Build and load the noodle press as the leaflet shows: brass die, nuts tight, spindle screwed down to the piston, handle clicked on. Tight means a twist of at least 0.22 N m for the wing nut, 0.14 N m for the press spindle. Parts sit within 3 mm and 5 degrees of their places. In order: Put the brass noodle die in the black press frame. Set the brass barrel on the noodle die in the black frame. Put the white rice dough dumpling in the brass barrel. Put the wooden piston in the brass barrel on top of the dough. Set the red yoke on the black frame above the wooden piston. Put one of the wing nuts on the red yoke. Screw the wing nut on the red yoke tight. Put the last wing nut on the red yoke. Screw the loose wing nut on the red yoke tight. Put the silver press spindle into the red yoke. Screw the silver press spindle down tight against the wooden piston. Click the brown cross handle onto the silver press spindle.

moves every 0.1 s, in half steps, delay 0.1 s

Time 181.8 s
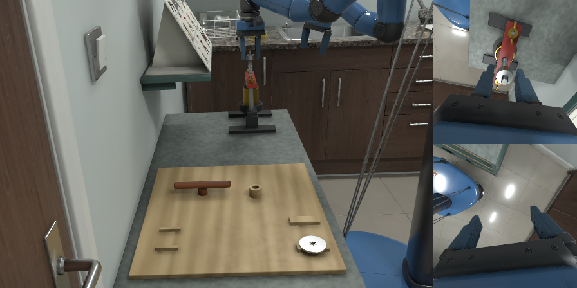C524 R596600687485599502443489581094e647570623 L530593633500600500401500483041e581543572

L500500500500392500500
L501498498500390500500
L501498498500390500500
L500500500500392500500
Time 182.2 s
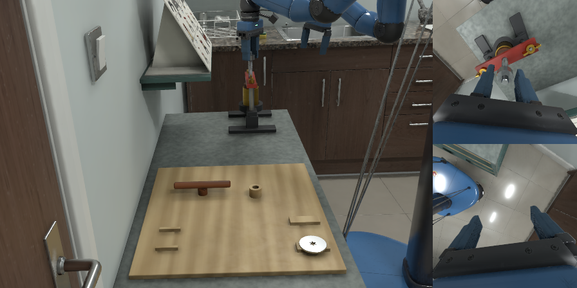C524 R596600687485599502443489581094e647570623 L530593633500600500446500416041e581543572

L500500500500392500500
L500498500500390500500
L500498500500390500500
L500498500500392500500
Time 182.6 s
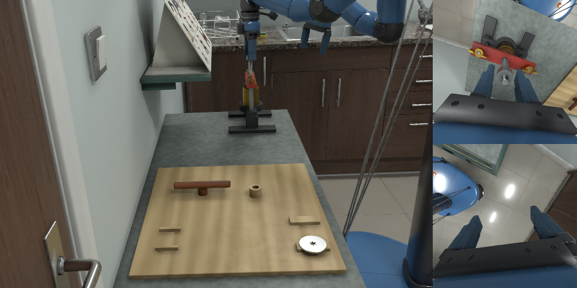C524 R596600687485599502443489581094e647570623 L530593633500600500525500403041e581543572

L500500500500392500500
L501500498502392501500
L501498498502390501500
L500498500500390500500
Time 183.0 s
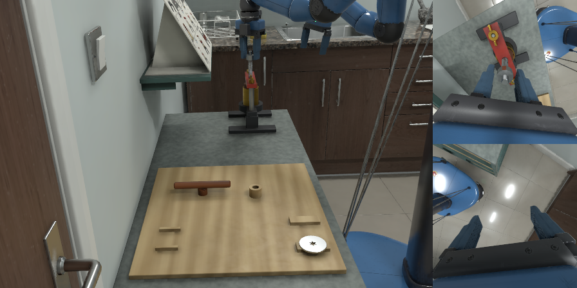C524 R596600687485599502443489581094e647570623 L530593633500600500588500453041e581543572

L500498500500390500500
L500500500500398500480
L500500500500428500500
L500498500500462500500
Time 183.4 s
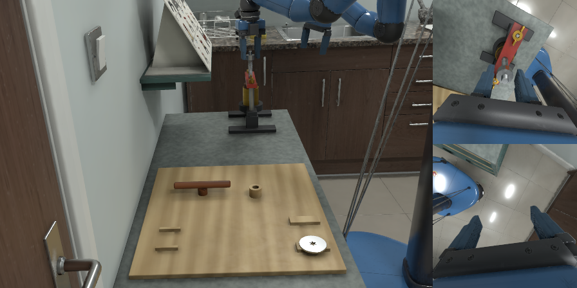C524 R596600687485599502443489581094e647570623 L530593633500600500595500532041e581543572

L500500500500486500500
hold
hold
hold
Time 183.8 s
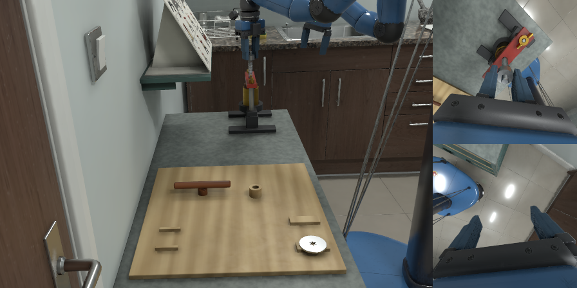C524 R596600687485599502443489581094e647570623 L530593633500600500588500548030e581543572

hold
L500500500500546500500
L500500500500592500500
L500500500500608500500
L500500500500608500500
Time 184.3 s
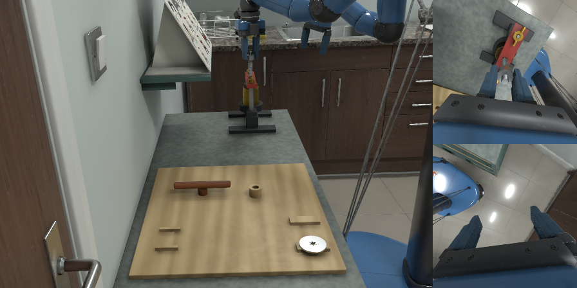C524 R596600687485599502443489581094e647570623 L530593633500600500599500515030e581543572

L500500500500608500500
L500500500500608500500
L500500500500610500500
L500500500500610500500
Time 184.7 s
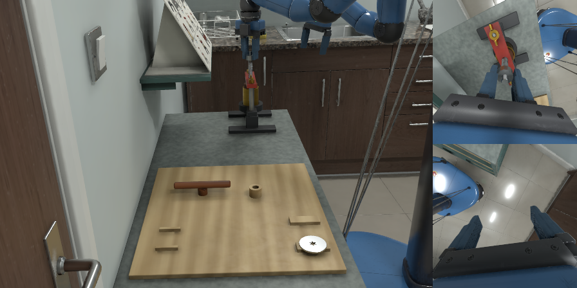C524 R596600687485599502443489581094e647570623 L530593633500600500579500438030e581543572

L500500500500608500500
L500500500500608500500
L500500500500610500500
L500500500500610500500
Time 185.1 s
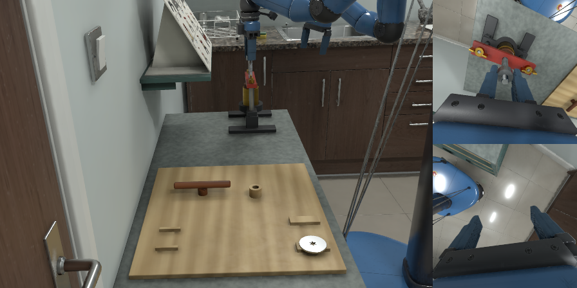C524 R596600687485599502443489581094e647570623 L530593633500600500507500400030e581543572

L500500500500608500500
L500500500500608500500
L500500500500610500500
L500500500500610500500
